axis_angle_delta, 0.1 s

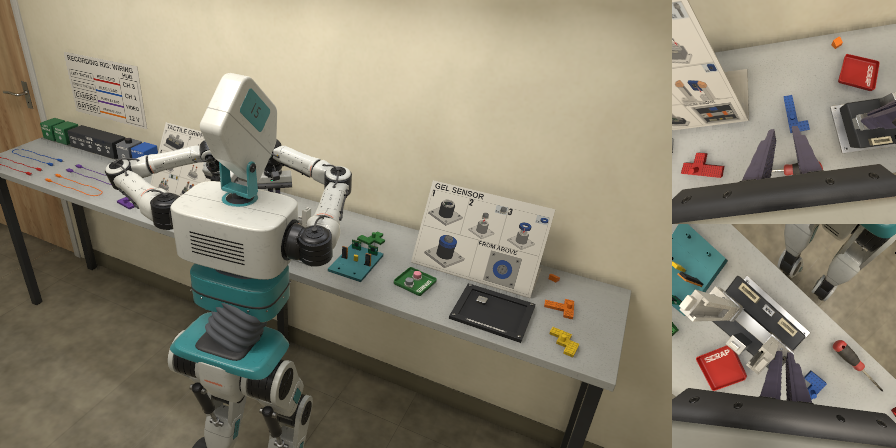R 448 84 121, -1 -4 -100, -44 90 -4, 8. L 460 259 148, 43 -6 -90, -12 -99 0, 30. Base. Camera -1180 -765 1178, 80 30 -51, 36 -93 2

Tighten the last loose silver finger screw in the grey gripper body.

right position: 0.0 0.0 0.0; rotation: -0.01 -0.04 -1.00 27.6; gripper: 0.0
left position: 0.0 0.0 0.0
